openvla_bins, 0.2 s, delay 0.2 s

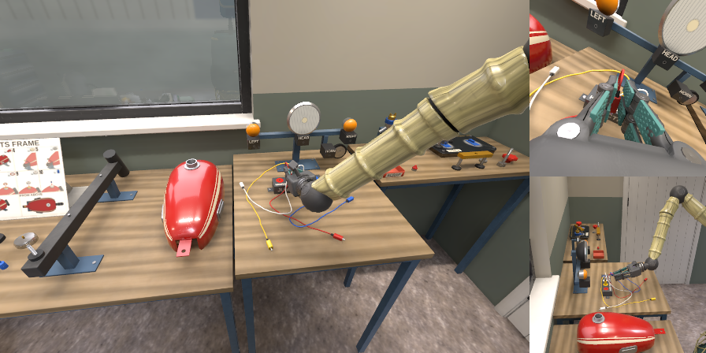R 94 -11 849, -20 -28 94, 96 -26 13, 12. Camera 593, 0 -82 -57

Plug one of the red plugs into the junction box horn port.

121 122 144 138 123 136 0
